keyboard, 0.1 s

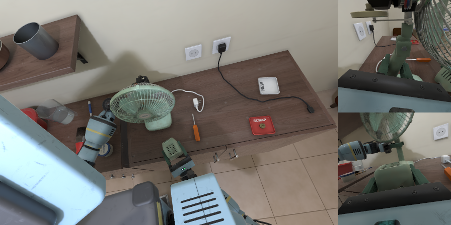R -120 736 126, -48 -21 85, 87 0 49, 76. L -190 643 350, 98 13 17, 13 25 -96, 27. Base. Camera 786, -16 91 39, 98 18 0

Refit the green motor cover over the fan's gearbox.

R> d3 r16 w3 x8 L> x9
